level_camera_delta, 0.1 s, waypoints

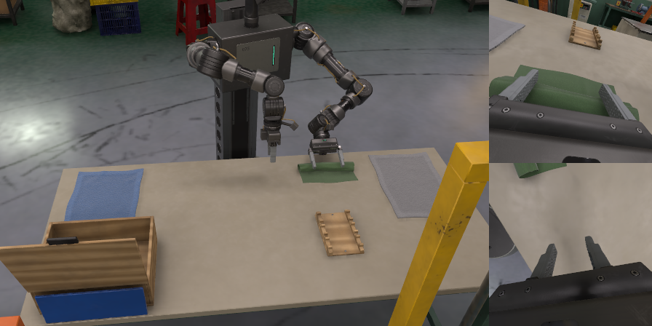R 124 1142 1458, 2 98 -17, 11 -17 -98, 51. L 365 1220 1502, 11 31 -94, -99 0 -11, 109. Base. Camera 1259, 1 63 78, 100 -1 0

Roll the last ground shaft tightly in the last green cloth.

R500500499501500500500 L502506481501501501500 B499500501
